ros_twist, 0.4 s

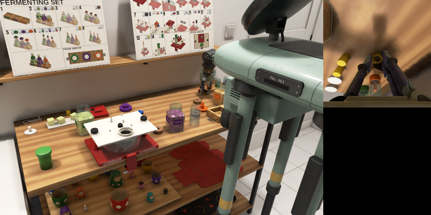R 786 -325 24, 17 -14 -98, 83 56 7, 26. Base. Camera -340 696 632, 76 -47 -44, -52 -86 3

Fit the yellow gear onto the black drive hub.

twist: {linear: {x: -0.013, y: 0.029, z: 0.068}, angular: {x: 0.00, y: 0.00, z: 0.05}}
gripper: {position: 0.000}
cmd_vel: {linear: {x: 0.000, y: 0.000}, angular: {z: 0.000}}
